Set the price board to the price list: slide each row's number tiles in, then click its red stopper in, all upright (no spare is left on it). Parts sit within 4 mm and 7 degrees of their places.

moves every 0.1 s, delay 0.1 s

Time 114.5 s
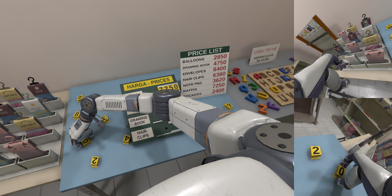C550 R428668325500600500424499435034t515523624i524571625m506571625r490540567l478539559e521599326 L365608271500600500570500429038t515480624i524427625m506427625r490459566l479461559e373554170 E469549

Rt501513497i499494499m500495498r500500498l501500499
R501499500t503526492i498489497m500489496r500500497l501500497
R504492500t503529490i498486496m499486494
R510484501i499485496m499485495r500500497l501500497
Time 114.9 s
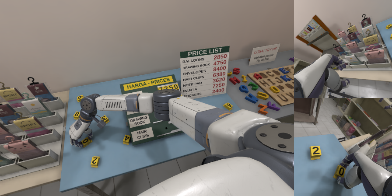C550 R428668325500600500424499435030t515525624i523570625m506570625r490540565l479539558e521599326 L365608271500600500570500429038t515480624i524427625m506427625r490459566l479461559e373554170 E469549

R525478503502496500500t503525492m499486495r500500497l501501497e527489517
R540477503503491500500t503524493i499486497m500487496r500500497e539487520
R553480504504486500500t502522493i498488497m500488496r500500497l500500498e547488519
R558484504504483501500t502519495i499490498m500491497r500500497l500500498e548489515
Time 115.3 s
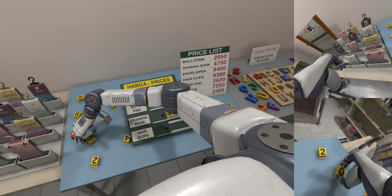C550 R440659326499600503429502429029t515525624i524569625m506569625r490540561l479540554e537595334 L366608271500600500570500429038t515480624i524427625m506427625r490459566l479461559e373554170 E469549

R560487505506480500500t501515496i499492498m500492498l500500498
R560490504507478500500t501512497i499493498m500494498r500501498l500501498
R560492504507476499500t501511497i499494498
R560494504507475498500t501510498i499495499m499494498r500501498l500501499
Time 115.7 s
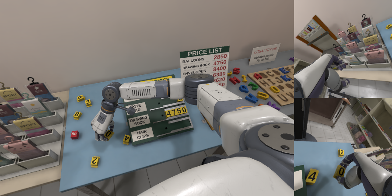C550 R461654327497599511448508415030t515525624i524569625m507570625r490540558l479540552e551591337 L365608271500600500570500429038t515480624i524427625m506427625r490459566l479461559e373554170 E469549

R560495505508475497500t501513497i499493499m499493498r499501499l500501499
R559496505508476497500t502519495i499491498m499491497
R560496505508476496500t502520495i499490498r499502499l500501500e538480499
R561497505508476496500m500491497
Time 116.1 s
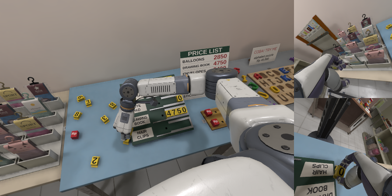C550 R488652329494597521484520403030t515525624i523569625m506569625r490541557l478541551e572583337 L365608271500600500570500429038t515480624i524427625m506427625r490459566l479461559e373554170 E469549

R561499507508478495500t501519495
R560503508508480495500t501517495
R556507509506484496500t501516496i499491498m500492498
R551510510505487497500t501515496i500492498
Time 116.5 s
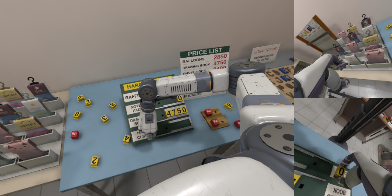C550 R510652332492595530511530405029t515525624i523569626m506569625r490543556l478542551e584577334 L365607271500600500570500429038t515480624i524427625m506427625r490459566l479461559e373554170 E469549

R536513510503492498500
R520513508t501514497i499493498m499493498
R508508505
R502503502500500499500t501513497
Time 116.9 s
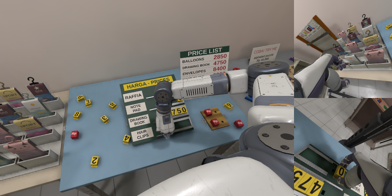C550 R525656336490594533524534409030t515524624i524569625m507569625r490543556l478542551e594574329 L365607271500600500571500429038t515480624i524427625m506427625r490459566l479461559e373554170 E469549

Rt501514497
Rt501515497
hold
Rt501515496
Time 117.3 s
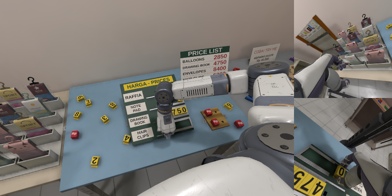C550 R526657336491594533524534409030t515524624i523569625m506569625r490543556l478542551e594574329 L365607271500600500570500429038t515480624i524427625m506427625r490459566l479461559e373554170 E469549

R500501500t500514497
R501504501500501500500t500513497
R502507502
R503508503i500494499m500494498
R503508502
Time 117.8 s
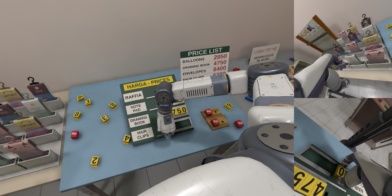C550 R526658336492594533523534409030t515524624i523569625m506569625r490543556l478542551e594575329 L365607271500600500570500429038t515480624i524427625m506427625r490459566l479461559e373554170 E469549

R504506501
R505503500
R508501500t501512497
R510501502
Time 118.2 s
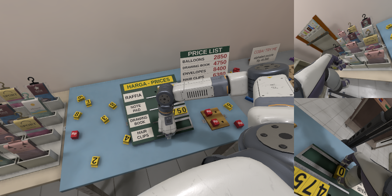C550 R528661337491594533523534409030t515524624i524569625m506569625r490543556l478542551e596575328 L365608271500600500570500429038t515480624i524427625m506427625r490459566l479461559e373554171 E469549

R513500504
R516500505t501513497
R522500506t501514497m500493498
R528500508t501515497i499494499
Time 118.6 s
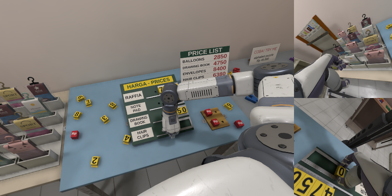C550 R533661338491594533523534409030t515524624i524569625m506569625r490543556l478542551e598573327 L365608271500600500570500429038t515480624i524427625m506427625r490459566l479461559e373554170 E469549

R532500509
R534500510t501514497
R533500509
R531500509t501511498i500494499m500494498
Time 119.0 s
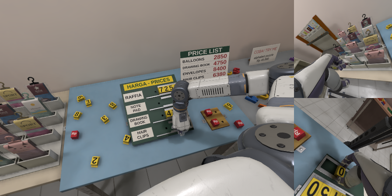C550 R547661342491594533523534409030t515524624i523569626m506569625r490543556l478542551e608568320 L365607271500600500570500429038t515480624i524427625m506427625r490459566l479461559e373554170 E469549

R525500507i500495499
R519500505t501508498i500496499m500496498
R510500503t500503500i500499500m500499500
Rt500499500i499501500m500501500
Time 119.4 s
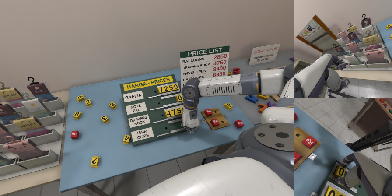C550 R556660344491594533523534409030t515524625i524569626m506569625r490543556l478542551e611565318 L365607271500600500570500429038t515480624i524427625m506427625r490459566l479461559e373554170 E469549

R501500501500500500500t500497500i499503500m500503500
Rt500497500i500504500m500504500
hold
Rm500501500r500499502l500499502
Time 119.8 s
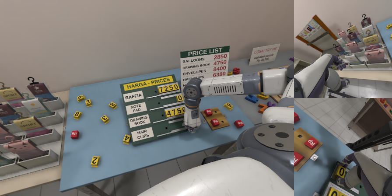C550 R557660345491594533523534409036t515521625i523572626m506572625r490543556l478542551e612565317 L365608271500600500570500429038t515480624i524427625m506427625r490459566l479461559e373554170 E469549

Rr501497503l501498503
R499499499t500496500i500504500m500504500r500498506l501498506
R497492497r500499504l500499503
R493483495500501501500m500503500r500500503
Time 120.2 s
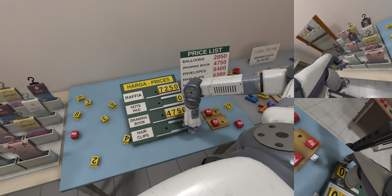C550 R557660344491594533523534409040t515519625i524574626m507574625r490540560l479540554e611565317 L365607271500600500570500429038t515480624i524427625m506427625r490459566l479461559e373554170 E469549

R479476495498507502500r500500502l500500502
R463473497497514504500r500500502e492499509
R450476502495520506500r500500502e484503516
R443480505494525507500r500500502l500500502
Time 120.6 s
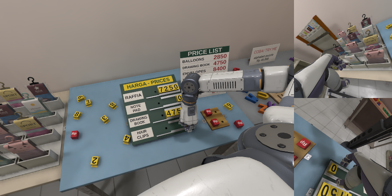C550 R549652343491594532513533407046t515517625i524577626m507577625r490540563l478540557e610563318 L365607271500600500570500429038t515480624i524427625m506427625r490459566l479461559e373554171 E469549

R441485507493528507500r500500502
R443488507493531508500l501500501
R445490509493533508500
R446490512493534508500
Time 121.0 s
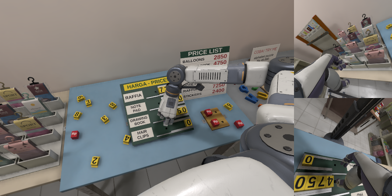C550 R526645345493596526474524406046t515516625i524577626m507577625r490540566l478540559e602568326 L366608271500600500570500429038t515480624i524427625m506427625r490459566l479461559e373554170 E469549

R446490515493535507500
R448490517493536507500
R448490520494537506500e480505511
R450490522494537506500e478503512
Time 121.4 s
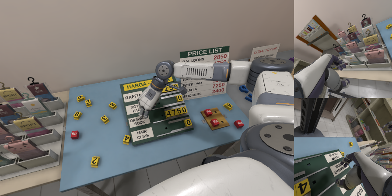C550 R504641351495598519430510429046t515516625i524577626m507577625r490540566l479540559e593572331 L365608271500600500571500429038t515480624i524427625m506427625r490459566l479461559e373554170 E469549

R451490524494538505500
R452491526494538504500
R453491529495537503500
R453493531495536503500
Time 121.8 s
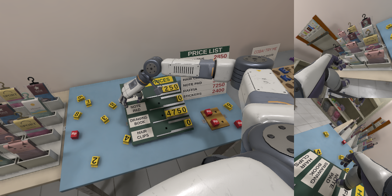C550 R481636361497599511402500480046t515516625i524577626m507577625r490540566l479540559e579574337 L365607271500600500571500429038t515480624i524427625m506427625r490459566l479461559e373554170 E469549

R453499533496535502500
R453508533496534501500
R458523530496532500500e450512506
R464537526497529500500
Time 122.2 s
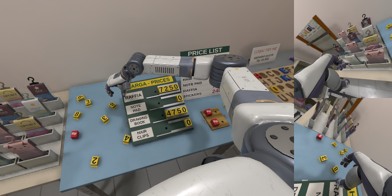C550 R464636373498600505403497523046t515516625i524577626m507577625r490540566l479540559e566576341 L365607271500600500571500429038t515480624i524427625m506427625r490459566l479461559e373554170 E469549

R476546519498525499500
R486550511499520499500
R495542506500512499500
R499530503501505500500
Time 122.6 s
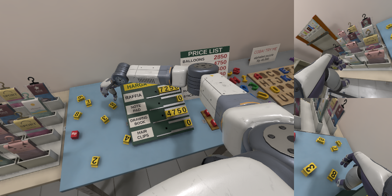C550 R453655381500600499418500557046t515516625i524577626m507577625r490540566l479540559e548586339 L366608271500600500570500429038t515480624i524427625m506427625r490459566l479461559e373554170 E469549

R501515502
R501506500
hold
hold
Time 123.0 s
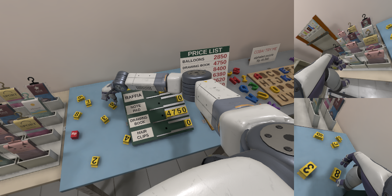C550 R453660381500600500419500559046t515516625i524577626m507577625r490540566l479540559e546588338 L365607271500600500570500429038t515480624i524427625m506427625r490459566l479461559e373554170 E469549

hold
R501505500
R501510500
R500515500
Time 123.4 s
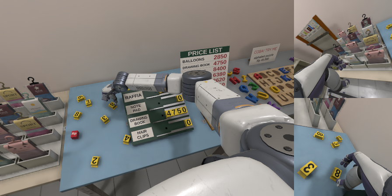C550 R453661381500600500419500559046t515516625i524577626m507577625r490540566l479540559e547589338 L365607271500600500570500429038t515480624i524427625m506427625r490459566l479461559e373554170 E469549

R499516500t500501500i500498500
R500514500t501509499i500494499m500496499r500500499
R500509500t500505500m500495500r500500501
R500504500t500505500i500494500m500495500r500500501
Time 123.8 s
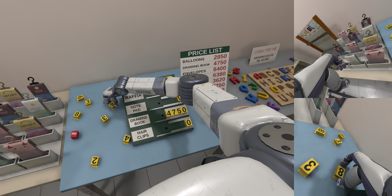C550 R453667381500600500419500559039t515521624i524574625m507575625r490540566l479540559e545591336 L365608271500600500570500429038t515480624i524427625m506427625r490459566l479461559e373554170 E469549

Rt500503500i500496500m500496500
Rt500501500i500499500m500498500
Rt501514497i499494499m500494499r500500498l500500499
Rt502527492i498488497m499488496r500500497l500500497
